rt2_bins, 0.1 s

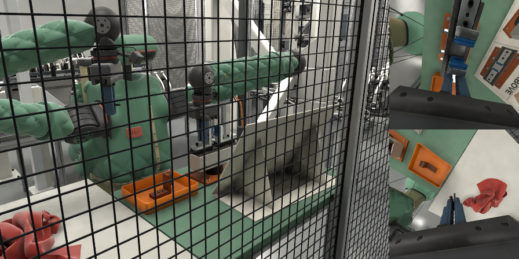R 512 -313 1130, 0 0 -100, 73 -69 0, 4. L 489 26 972, 0 0 -100, 100 0 0, 9. Camera 1281 -689 1310, -73 63 -28, 66 75 -2

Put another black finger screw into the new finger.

0 128 128 128 128 128 128 254 127 128 125 128 128 128 255
